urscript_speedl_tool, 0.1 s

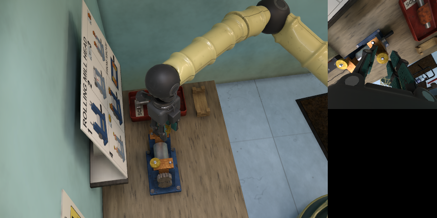R -30 938 549, 0 100 0, 69 0 72, 37. Camera 1143, -3 84 55, 100 4 0

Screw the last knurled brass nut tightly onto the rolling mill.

speedl(in_tool([0.000, 0.000, 0.000, 0.01, 0.00, -1.95]), a=5)
rq_move(171)
